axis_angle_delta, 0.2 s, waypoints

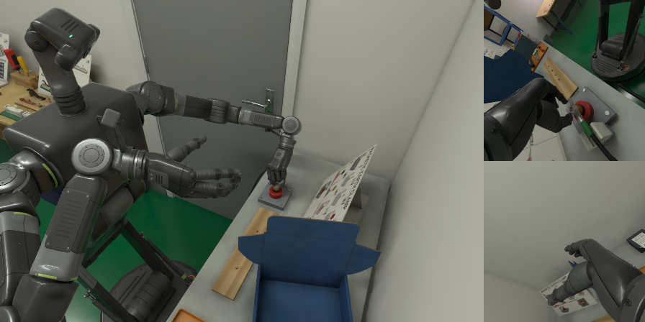R 424 -16 565, 40 90 -13, 90 -42 -14, 96, tips 15 -12 123, 21 106 124, 4 106 125, -13 107 122, -28 104 102. L 407 430 100, 19 -5 -98, 22 97 0, 13, tips 14 -27 124, 15 -67 126, 6 -43 74, -10 -41 66, -22 -39 60. Base. Camera 678 -413 962, -34 67 -66, 89 45 0

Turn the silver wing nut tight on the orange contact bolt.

right position: -0.1 0.1 0.0; thumb: 0.0 0.0 0.0
left position: -0.1 0.1 0.8; rotation: 0.01 0.10 1.00 31.6; gripper: 1.3; thumb: 0.1 0.0 0.1; index: 0.0 0.1 0.0; middle: 0.0 0.0 0.0; little: 0.0 0.0 0.0
